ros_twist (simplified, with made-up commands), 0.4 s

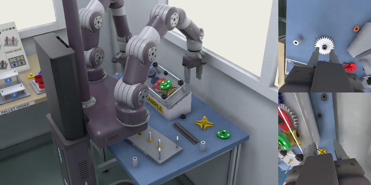R 473 -35 157, 0 0 -100, 100 -1 0, 57. L 297 296 75, 1 0 -100, 18 -98 0, 36. Base. Camera -441 -1153 998, 41 74 -54, 86 -51 -4

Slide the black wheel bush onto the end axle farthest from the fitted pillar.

right_twist: {linear: {x: 0.032, y: 0.084, z: -0.124}, angular: {x: 0.00, y: 0.00, z: 0.00}}
right_gripper: {position: 0.066}
left_twist: {linear: {x: 0.000, y: 0.000, z: 0.000}, angular: {x: 0.00, y: 0.00, z: 0.00}}
left_gripper: {position: 0.036}
cmd_vel: {linear: {x: 0.000, y: 0.000}, angular: {z: 0.000}}
